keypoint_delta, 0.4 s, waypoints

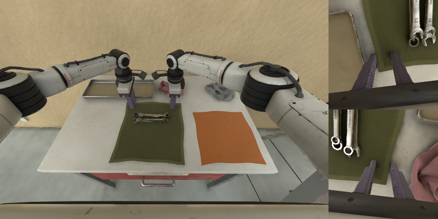R 44 517 443, -1 100 0, 1 0 100, 34. L -169 516 444, 0 100 0, 0 0 -100, 34. Base. Head 0 52. Camera 1332, 0 79 62, 100 0 0

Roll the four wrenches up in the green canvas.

R500503496501500511501500489 L500502496501500508501500492 B500500500 E500501
